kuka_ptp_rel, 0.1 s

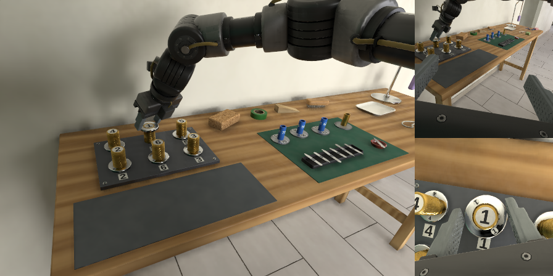R joints 95 48 -112 60 -49 -8 -53, 718 -561 69, 51 -21 -84, -39 -92 0, 54. L joints 62 36 -48 89 -54 43 -133, 547 79 242, -17 -98 -7, -98 18 -12, 110. Torso joints 664. Camera 369 -23 394, 26 -82 -51, -94 -34 6

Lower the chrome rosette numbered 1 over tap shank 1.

R: PTP_REL {A1 -1.67, A2 -0.25, A3 -0.12, A4 -0.67, A5 1.66, A6 -0.08, A7 -0.10}
R: GRIP(44.6)
L: PTP_REL {A1 -0.31, A2 -0.07, A3 -0.21, A4 -0.27, A5 -0.02, A6 0.03, A7 -0.60}
SET_torso({t1 4.4})
